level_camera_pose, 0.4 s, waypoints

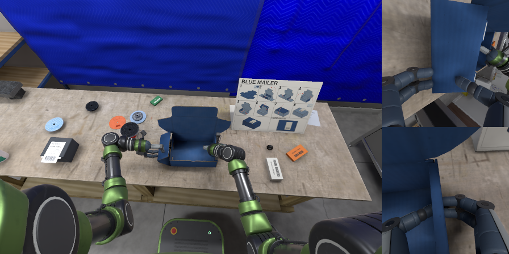R 141 877 435, 14 82 56, 99 -10 -9, 4, tips 0 -19 128, 12 2 128, -12 2 128. L -147 815 369, 70 72 3, 72 -69 -6, 36, tips 0 25 128, 12 -28 130, -12 -28 129. Base. Head 3 57. Camera 1792, 0 84 54, 100 0 0
R535719359514582556599490491004t500500500i500500500m500500500 L463704342570572503572431494036t500500500i500500500m500500500 B500500500 E500500

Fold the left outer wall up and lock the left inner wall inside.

R535722359516579559599488490000t500515491i500493495m500491495 L477701342557582507582444492040t500504501i500499502m500499503
